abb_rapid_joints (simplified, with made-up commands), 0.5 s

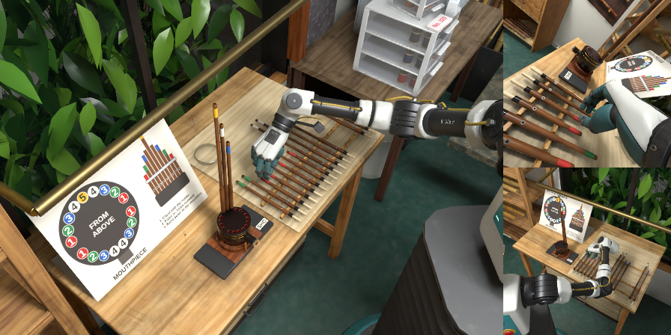R joints 17 47 73 88 -73 -68, 469 -444 63, 11 13 -98, 63 75 18, 9, tips 15 34 125, 24 59 126, 7 59 125, -10 40 66, -21 39 59. Torso joints 360. Base. Camera 549 446 1136, -2 -65 -76, -100 4 0
MoveAbsJ [17.2,47.2,73.2,87.6,-72.8,-67.7], v10, fine, tool0;
g_MoveTo 9.5;
Set_thumb [15.2,34.5,124.6];
Set_index [24.0,58.8,125.8];
Set_middle [6.7,59.0,125.4];
Set_ring [-10.0,40.0,65.7];
Set_little [-21.4,39.0,59.3];
Set_torso [360.0];
Set_base [0.0,0.0,0.0];

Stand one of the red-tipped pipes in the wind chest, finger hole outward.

MoveAbsJ [19.7,43.5,66.2,85.2,-72.8,-73.2], v80, fine, tool0;
Set_thumb [15.0,34.5,124.6];
Set_ring [-10.0,40.2,65.5];
Set_little [-21.5,39.3,59.2];
Set_base [0.1,0.0,0.0];
